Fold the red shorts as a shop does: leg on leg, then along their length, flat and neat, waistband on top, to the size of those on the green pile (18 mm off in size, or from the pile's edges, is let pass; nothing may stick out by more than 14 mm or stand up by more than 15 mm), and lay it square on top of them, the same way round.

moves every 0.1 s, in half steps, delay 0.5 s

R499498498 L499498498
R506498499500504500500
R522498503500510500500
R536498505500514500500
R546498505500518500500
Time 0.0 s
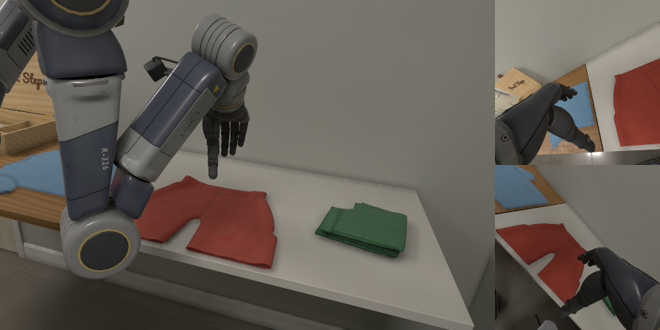C522 R488557403500600500502500600096t515488623i521606624m504606625r487607622l472604602e453566352 L417541447500600500499500400096t515512623i521394624m504394625r487393622l472396602e400543368

R554496507500522498500
R561496511500526498500
R568496510500528500500
R573494512500530500500
R577494513500532498500
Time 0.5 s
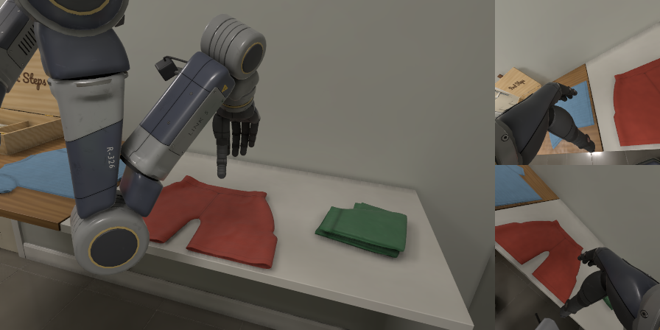C522 R494557404499600500510500600096t515488623i521606624m504606625r487607622l472604602e456566354 L417540447500600500499500400096t515512623i521394624m504394625r487393622l472396602e400543368

R579496513500532498500
R581496513500532498500
R581494513500534498500
R582494512500534498500
R579494513500532498500
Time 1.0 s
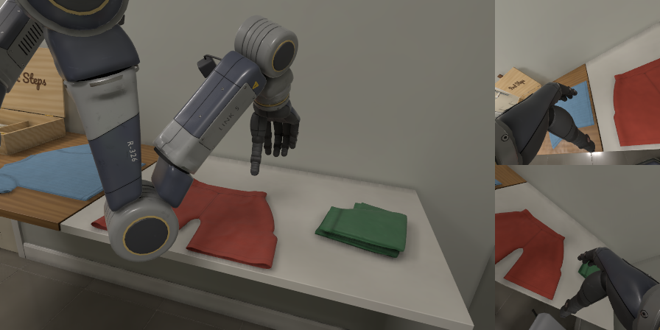C522 R513557407499600500535501594096t515488623i521606624m504606625r487607622l472604602e465565359 L417540447500600500499500400096t515512623i521394624m504394625r487393622l472396602e400543368

R573494512500530498500
R568496510500528498500
R562496509500524498500
R555496509500522498500
R546496507500520498500
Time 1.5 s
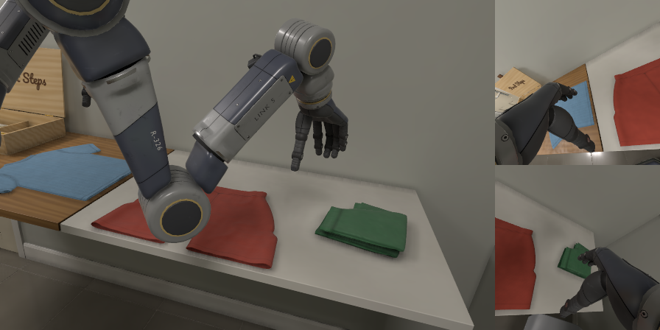C522 R536556411499600500562501579096t515488623i521606624m504606625r487607622l472604602e475561366 L417540447500600500499500400096t515512623i521394624m504394625r487393622l472396602e400543368

R538496505500516498500
R524496502500510498500
hold
hold
hold
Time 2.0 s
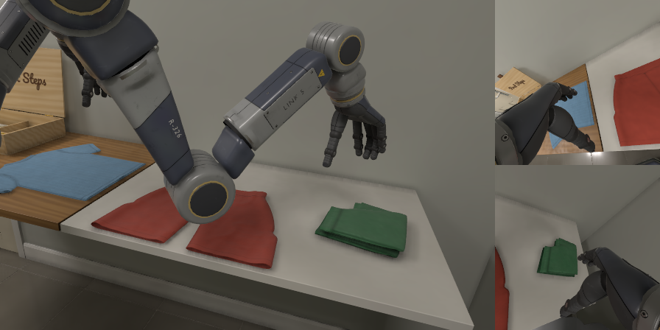C522 R554555414499600500579501562096t515488623i521606624m504606625r487607622l472604602e483556372 L417540447500600500499500400096t515512623i521394624m504394625r487393622l472396602e400543368

hold
hold
R497496497
R495496497
hold
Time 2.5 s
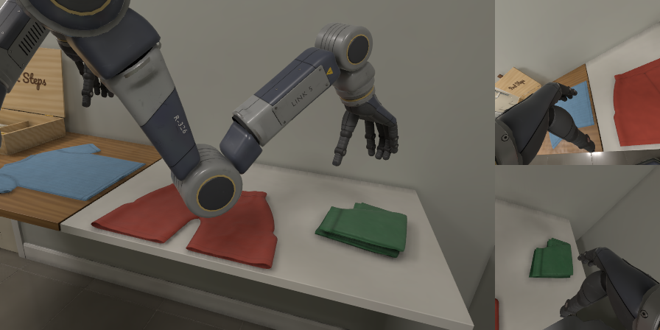C522 R558555415500600500582500557096t515488623i521606624m504606625r487607622l472604602e486554374 L417540447500600500499500400096t515512623i521394624m504394625r487393622l472396602e400543368

hold
R497498497t500501500i500499500m500499500r500499500 L497500497t500499500i500501500m500501500r500501500
R482500498500494500500t500509501i500491501m500491500r500491500l500493504 L490504498500504500500t500491501i500509501m500509500r500509500l500507504
R465502500500488500500t500512501i500487501m500488500r500488500l500491505 L482508498500508500500t500488501i500513501m500512500r500512500l500509505
R452504501500484500500t500515501i500486501m500488500r500488500l501491504 L476510498500510500500t500485501i500514501m500512500r500512500l501509504
R447504499500482500500t500513500i500488500m500488500r500488500l501490504 L472512497500510498500t500487500i500512500m500512500r500512500l501510504
R445504499500480500500t500512500i500489500m500488500r500488500l500492502 L472514497500512498500t500488500i500511500m500512500r500512500l500508502
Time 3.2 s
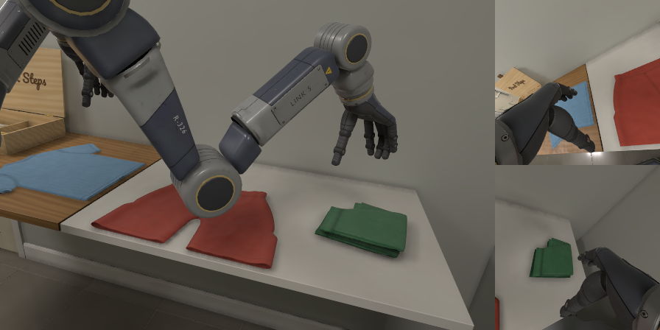C522 R558555414500600500582500557096t515488623i521606624m504606625r487607622l472604602e486555374 L417540447500600500499500400096t515512623i521394624m504394625r487393622l472396602e400543368

R441504498500478500500t500513500i500489500m500488500r500488500l500487502 L469516499500514500500t500487500i500511500m500512500r500512500l500513502
R436506499500476502500t500512500i500488500m500488500r500488500l500487500 L467516498500514500500t500488500i500512500m500512500r500512500l500513500
R433508498500474502500t500501500i500498500m500496500r500494500l500494500 L464518497500516500500t500499500i500502500m500504500r500506500l500507500
R429508497500472500500t500508499i500495499m500497499r500494500l500495500 L460520496502518500500t500492499i500505499m500503499r500506500l500505500
R425508496500472500500t500501500i500496500m500497500l500497500 L459522498502518500500t500499500i500504500m500503500l500503500
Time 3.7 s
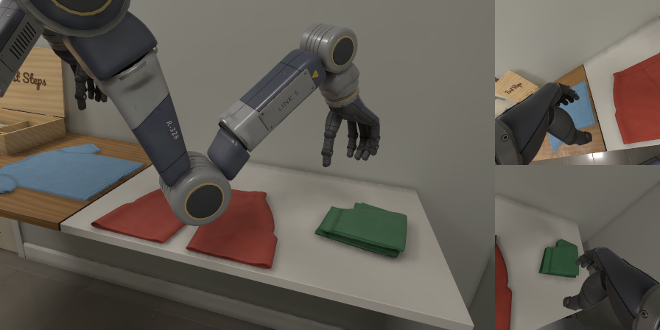C522 R549556415500600500576500565070t515505625i521588626m504591625r488591622l473593608e481558372 L412543446500600500492500400070t515495625i521412626m504409625r488408622l473407608e397546368

R421508495500472500500t500503500m500495500r500496500 L457524498500518500500t500497500m500505500r500504500
R419508495500470500500t500501500r500498500 L455524497498520500500t500499500
R417510494500468502500t501512498i500494499m500498499 L453524497500520500500t501487498i500506499
R415510494500468502500t500502500i500500499m500499500 L451524496500522500500t500498500i500500499m500501500
R413510493501468502500i500501500 L451526498500522500500i500499500e479512503
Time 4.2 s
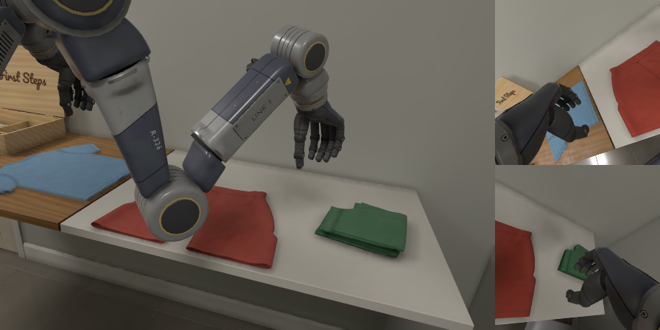C522 R532558415500600500559500581045t515517624i521577625m504578625r488576622l472578609e473562367 L404548447500600500477500403045t515483624i521423625m504422625r488423622l472422609e391551368

R410510490502466500500 L449528498500522498500e479510503
R410512489500466500500 L449528498500522498500
R410512489500466502500t500499500 L449528498500522500500
R410512489500466502500 L449528498500524500500t500501500
R409512486500466500500 L449528498500524500500
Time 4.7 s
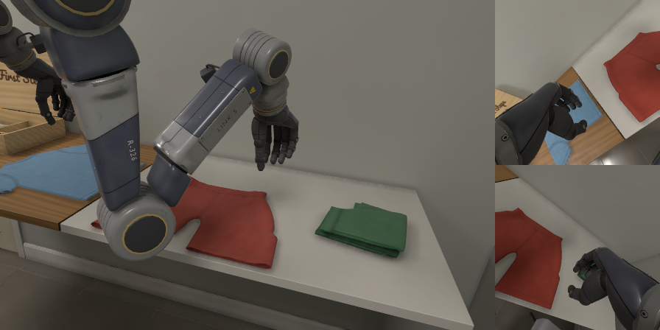C522 R510561414501600500533500594030t516526623i521569625m504573625r488573622l472575609e462565359 L392555446500600500459500409029t516473623i521431625m504427625r488427622l472425609e383556368

R411512485500466500500 L450528496500522500500
R411512485500466502500 L450526496500522500500
R414514483500466502500 L451526498500522500500
R415514484500468500500e466486455 L453526499500522500500
R417512484500468500500e470484456 L455526497500522500500
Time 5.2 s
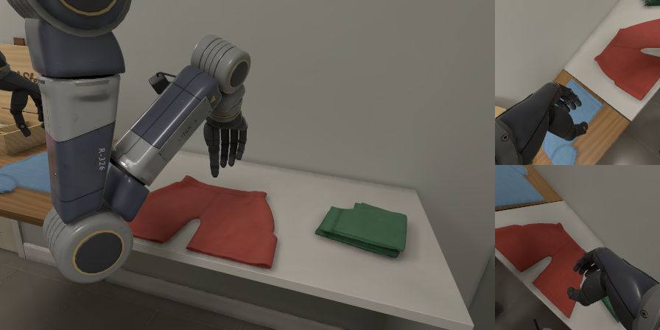C522 R485564412500600500502500600036t515522624i521572625m504573625r488573622l472575609e449566348 L378563447500600500440500420035t515478624i521428625m504428625r488427622l472425609e376558370

R422510483500470500500e478482454 L457524498500520500500
R424512482500470500500e487482454 L457522498500518500500
R427512480501472502500e494484457 L460522496500518500500
R430512481500474502500e499486461 L464520497500518500500
R434510482500474500500 L466518498500516500500
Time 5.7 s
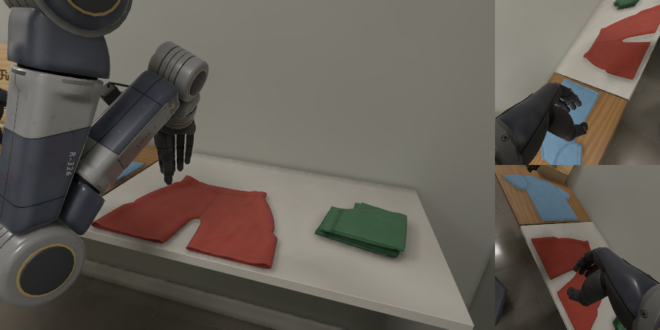C522 R462568408500600500470500595036t515522624i521572625m504573625r488573622l472575609e439564335 L365570446500600500425500434036t515479624i521428625m504428625r488427622l472425609e371559374

R438510483500476500500 L467518498501514502500
R442510484500478502500 L469518499500514502500
R448510485501480502500 L474514498500514500500
R452508484502480500500 L476512498500512500500
R456506485500482500500 L480510497500510500500
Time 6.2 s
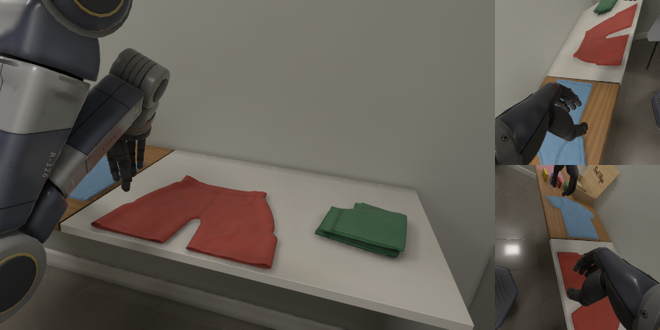C522 R441571404500600500445500584036t515522624i521572625m504573625r488573622l472575609e436559322 L354577446501600500414501449036t515479624i521428625m504428625r488427622l472425609e366559380

R462506487500486500500 L484508498500508500500
R477504492500492500500 L490506500
hold
L500498498
hold
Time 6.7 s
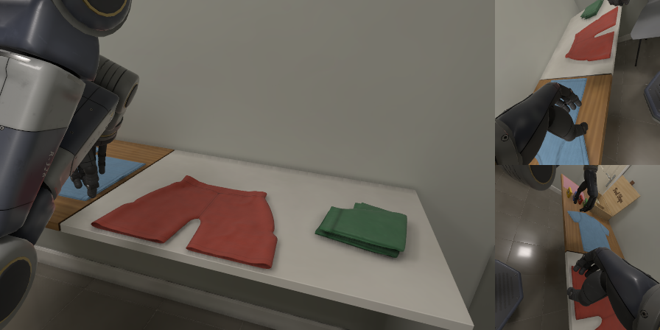C522 R425574400500600500429500570036t515522624i521572625m504573625r488573622l472575609e439556316 L346581446500600500408500461036t515479624i521428625m504428625r488427622l472425609e362558384

hold
hold
R502500499
R504500499 L501498496
hold
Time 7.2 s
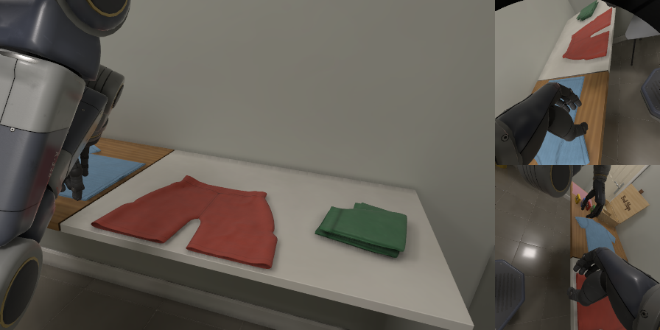C522 R420575399501600500424501565036t515522624i521572625m504573625r488573622l472575609e441556315 L343583446501600500407500464036t515479624i521428625m504428625r488427622l472425609e361557385

hold
hold
B501499497
B506497488
B512495475
B518492462
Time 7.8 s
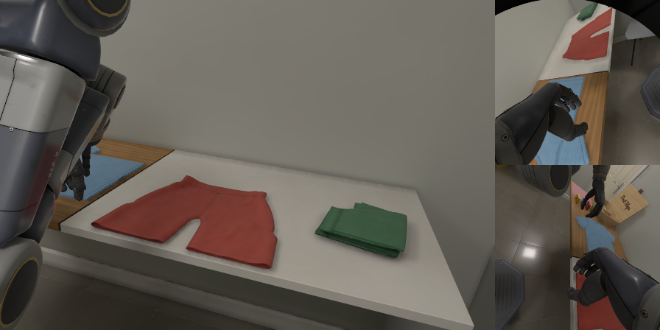C522 R421575399500600500425500566036t515522624i521572625m504573625r488573622l472575609e440556315 L344582446500600500407500464036t515479624i521428625m504428625r488427622l472425609e361557385

B523488451
B528485442
B531484434
B533483428
B534482425
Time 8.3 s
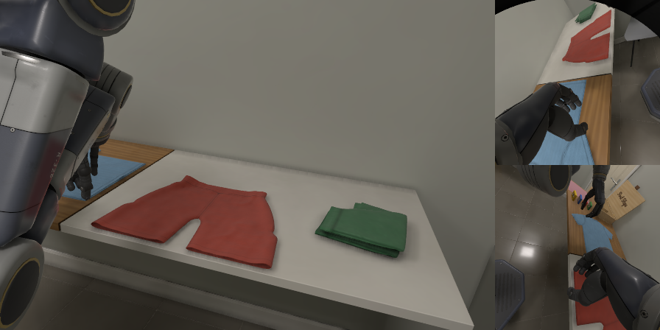C522 R425575400501600500428500569036t515522624i521572625m504573625r488573622l472575609e441556316 L351582452501600500405501469036t515479624i521428625m504428625r488427622l472425609e364557389

B535481425
B534482426
B532483430
B529485437
B526487446
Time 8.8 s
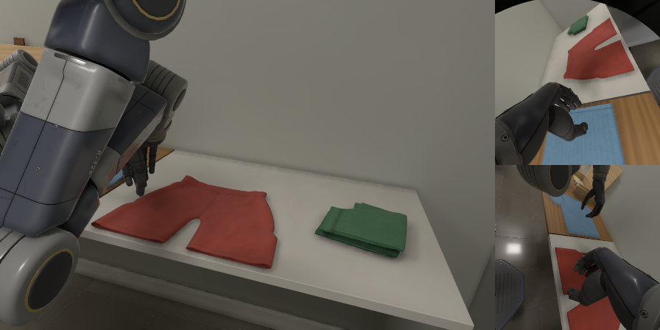C522 R451575408500600500447501585036t515522624i521572625m504573625r488573622l472575609e445556322 L391583476500600499400500492036t515479624i521428625m504428625r488427622l472425609e387557410

B521489456
B515492467
B509496479
hold
hold
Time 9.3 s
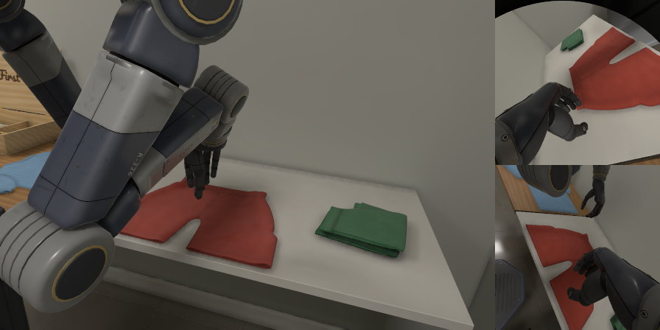C522 R480575409500600500470500596036t515522624i521572625m504573625r488573622l472575609e452556327 L440583490500600499402500518036t515479624i521428625m504428625r488427622l472425609e419557428

hold
hold
hold
hold
hold
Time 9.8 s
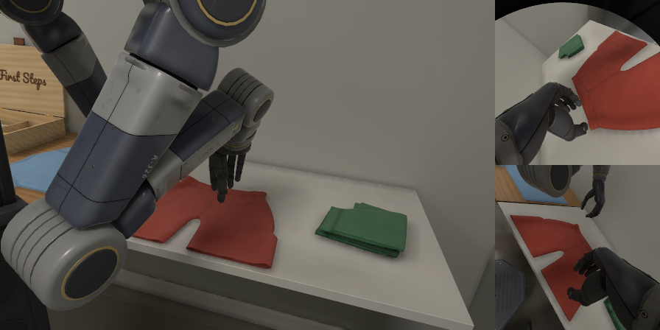C522 R490575407500600500479500598036t515522624i521572625m504573625r488573622l472575609e455556329 L456582491500600499404500527036t515479624i521428625m504428625r488427622l472425609e433557432

hold
hold
Le487504503
Le470512505
Le459514507
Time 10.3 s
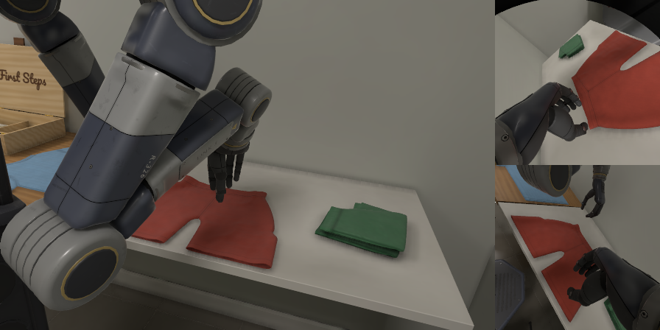C522 R489575407500600500479500598036t515522624i521572625m504573625r488573622l472575609e455556329 L456583492500600499404500527036t515479624i521428625m504428625r488427622l472425609e433557433

Le455514508
Le457512508
Le459510509
Le461506509
Le463504509
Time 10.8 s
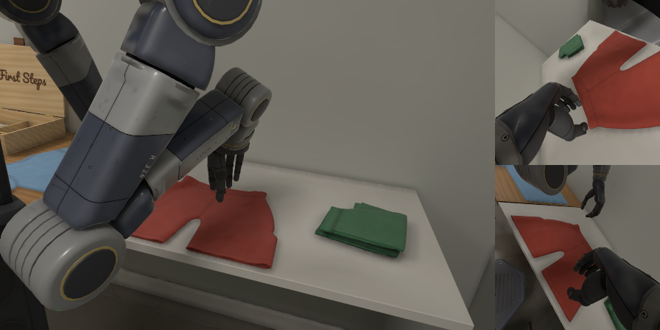C522 R489575407500600500479500598036t515522624i521572625m504573625r488573622l472575609e455556329 L456582492500600499404500527036t515479624i521428625m504428625r488427622l472425609e430559433

Le465504510
Le465504510
Le465502510
Le464500512
Le464498512
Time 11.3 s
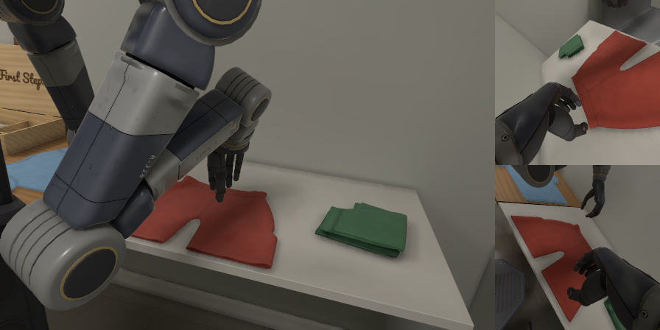C522 R489575407500600500479500598036t515522624i521572625m504573625r488573622l472575609e455556329 L456582492500600499404500527036t515479624i521428625m504428625r488427622l472425609e418562435

Le466498512
Le466496512
Le464494514
Le461492515
Le461492515
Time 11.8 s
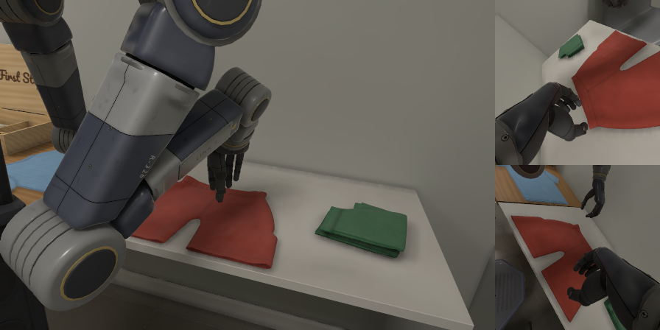C522 R489575407500600500479500598036t515522624i521572625m504573625r488573622l472575609e455556329 L456583492500600499404500527036t515479624i521428625m504428625r488427622l472425609e409562438

Le461490517
L500498498e460488519
Le458484521
Le456480522
Le453476524
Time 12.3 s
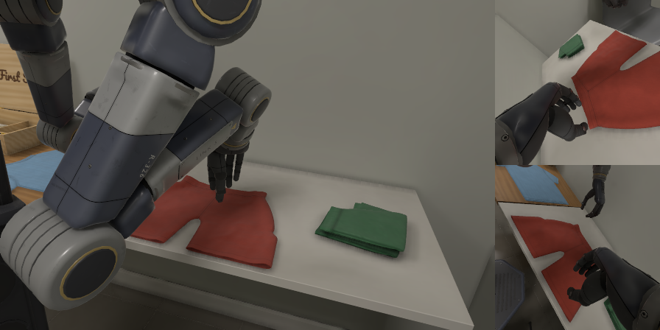C522 R489575407500600500479500598036t515522624i521572625m504573625r488573622l472575609e455556329 L456582492500600499404500527036t515479624i521428625m504428625r488427622l472425609e399561441

Le453472526
Le452468528
Le454464530
Le453458532
Le465464526
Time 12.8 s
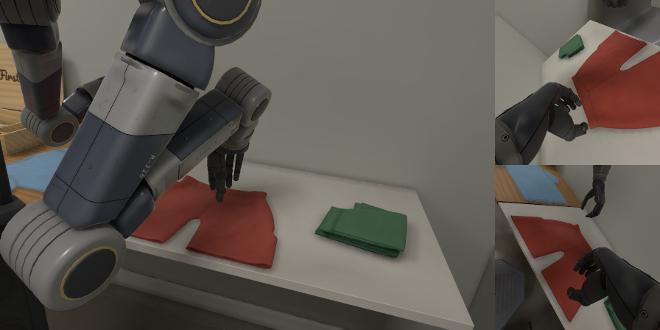C522 R489575407500600500479500598036t515522624i521572625m504573625r488573622l472575609e455556329 L456582492500600499404500527036t515479624i521428625m504428625r488427622l472425609e387557446

hold
hold
hold
R485500503500496500500 L500502498
R469500511500492500500 L500506498
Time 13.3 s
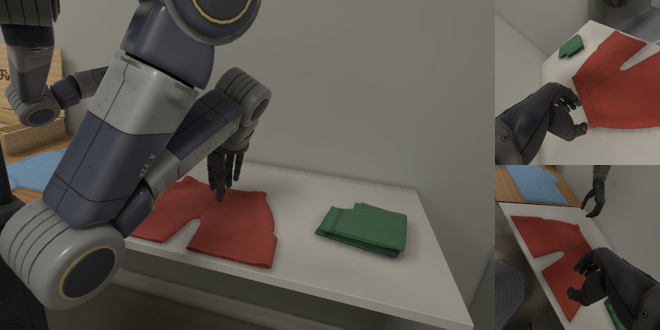C522 R489575407500600500479500598036t515522624i521572625m504573625r488573622l472575609e455556329 L456582492500600499404500527036t515479624i521428625m504428625r488427622l472425609e375548454

R455502516500490500500 L500508498
R448504518500488500500 L500508498
R441504521500486500500 L500510498
R435504523502482500500 L501512496
R428506526502480500500 L501512496
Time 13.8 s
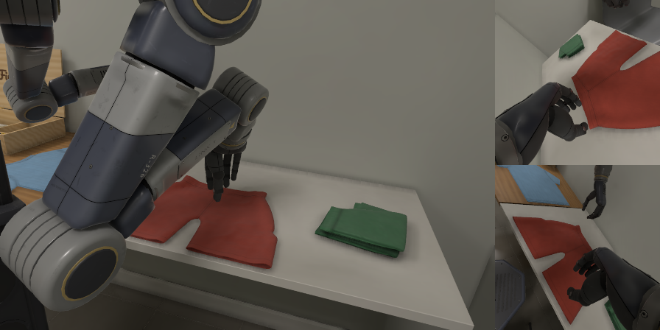C522 R487575408500600499477501597036t515522624i521572625m504573625r488573622l472575609e455556328 L456583492500600499404500527036t515479624i521428625m504428625r488427622l472425609e373546456

R425508527500480500500e533518516 L500514498
R424512527500478500500e539522526 L500516500
R421514528501476502500e549524535 L500516498
R421514528501474502500e563524546 L502516499
R423516529501472502500e578522560 L502516499
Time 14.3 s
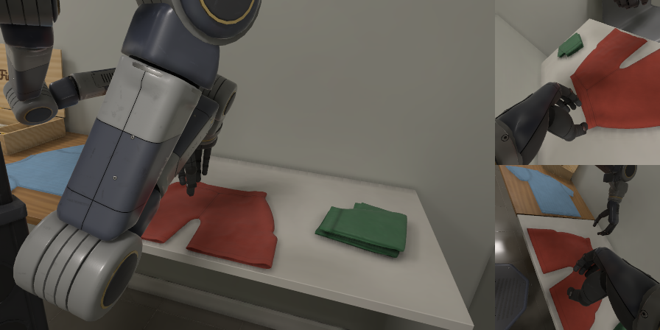C522 R471576415501600500464501593036t515522624i521572625m504573625r488573622l472575609e461558326 L456586492500600499404500527036t515479624i521428625m504428625r488427622l472425609e373547455

R426520525502472500500e597518575 L503516497
R431524522502472500500e611508593 L503518497
R437526522500472502500e603494601 L502518499
R446528520500472502500e574484594 L500516498502502500500
R446526518501472502500 L500516498
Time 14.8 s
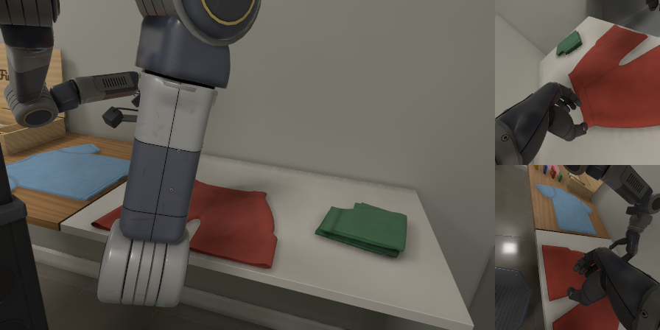C522 R450580423501600500444501583036t515522624i521572625m504573625r488573622l472575609e474564335 L456591492500600499404500527036t515479624i521428625m504428625r488427622l472425609e374548454

R451528515501472502500 L500516498
R460530513501474504500 L501516496
R467530510501476504500 L501516496
R473530508501476502500 L502516499
R478530507500478500500 L502514499
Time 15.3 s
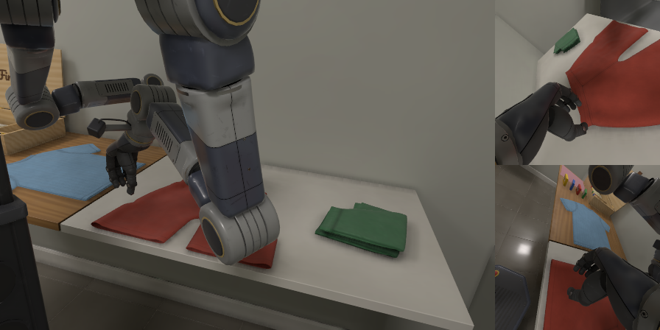C522 R433587430501600500424501565036t515522624i521572625m504573625r488573622l472575609e500564359 L457596492500600500404500528036t515479624i521428625m504428625r488427622l472425609e375549452

R485528504500480500500 L500512498
R487526501501482502500 L500512498
R492524500501484502500 L500510498
R494522499500486500500 L501508496
R496518499500488500500 L501508496e499496506
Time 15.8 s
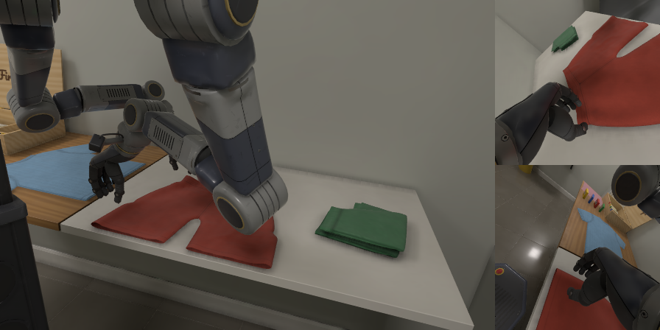C522 R423596433500600500411500545036t515522624i521572625m504573625r488573622l472575609e504560373 L457601492500600500404500528036t515479624i521428625m504428625r488427622l472425609e376551451

R496512499500492500500 L500506498e499496506
R499506498500496500500 L500502500
R501502496
hold
hold
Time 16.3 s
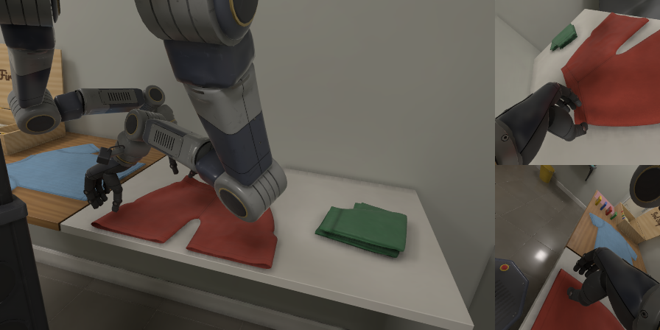C522 R420603434500600500405500530036t515522624i521572625m504573625r488573622l472575609e504558379 L457604492500600500404500528036t515479624i521428625m504428625r488427622l472425609e377551451

hold
hold
R499504498 L500502500
R496508499 L500506500
R496512499 L500512500
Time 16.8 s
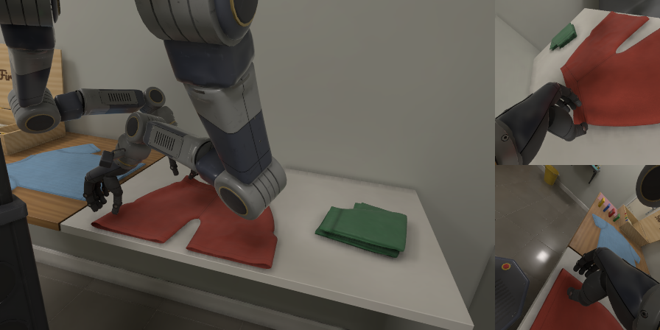C522 R420605434500600500404500528036t515522624i521572625m504573625r488573622l472575609e504558380 L457605492500600500404500528036t515479624i521428625m504428625r488427622l472425609e376551451

R496514499 L500516500
R497518497 L500516500
R499518498 L500516498
R498516500 L500514498
R499512498 L500512498
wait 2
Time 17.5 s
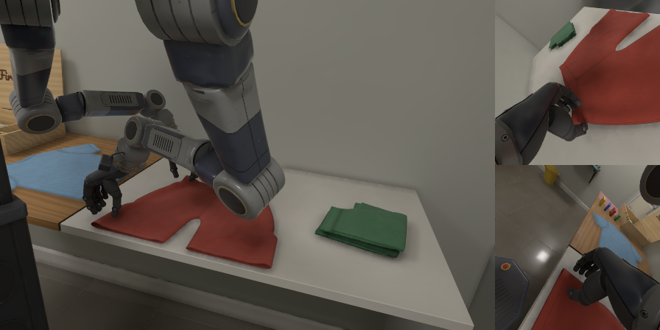C522 R419607434500600500404500528036t515522624i521572625m504573625r488573622l472575609e503558380 L457607493500600500404500528036t515479624i521428625m504428625r488427622l472425609e377551451

hold
hold
R500500498
R500502498 L500500498
R500504498 L500502498
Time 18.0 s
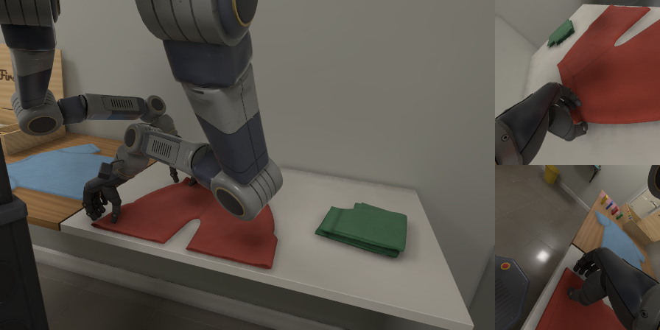C522 R419611434500600500404500528036t515522624i521572625m504573625r488573622l472575609e503558379 L457611493500600500404500528036t515479624i521428625m504428625r488427622l472425609e378552451

R500504498 L500502498
R500506498 L499502498
R500506498
L500502498i500499500
L500502498
hold
